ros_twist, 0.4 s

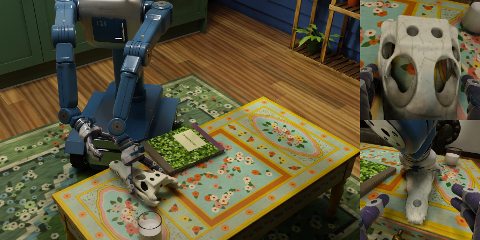R 662 114 84, 48 82 -31, 88 -46 14, 97, tips 0 -57 145, 12 57 147, -12 57 147. L 762 284 31, 46 57 -68, 82 -57 7, 126, tips 0 75 145, 12 -74 147, -12 -74 147. Camera 1998 587 1181, -82 -12 -56, -15 99 1

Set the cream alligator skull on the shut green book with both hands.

right_twist: {linear: {x: 0.011, y: 0.033, z: -0.069}, angular: {x: 0.00, y: 0.00, z: 0.00}}
right_gripper: {position: 0.071}
right_thumb: {thumb_x: 0.000, thumb_y: 0.038, thumb_z: 0.000}
right_index: {index_x: 0.000, index_y: -0.031, index_z: 0.000}
right_middle: {middle_x: 0.000, middle_y: -0.031, middle_z: 0.000}
left_twist: {linear: {x: 0.000, y: 0.000, z: 0.000}, angular: {x: 0.00, y: 0.00, z: 0.00}}
left_gripper: {position: 0.109}
left_thumb: {thumb_x: 0.000, thumb_y: -0.030, thumb_z: 0.000}
left_index: {index_x: 0.000, index_y: 0.030, index_z: 0.000}
left_middle: {middle_x: 0.000, middle_y: 0.030, middle_z: 0.000}
